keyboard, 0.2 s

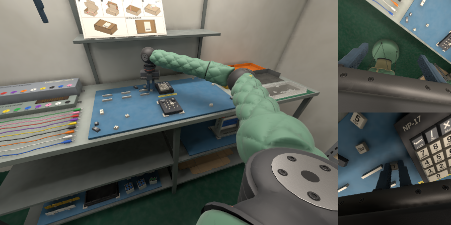R -114 431 828, 0 100 0, 100 0 0, 17. L -350 23 374, 0 100 0, 77 0 64, 110. Base. Camera 459, 0 60 80, 100 0 0

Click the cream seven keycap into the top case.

R> r15 s2 x5
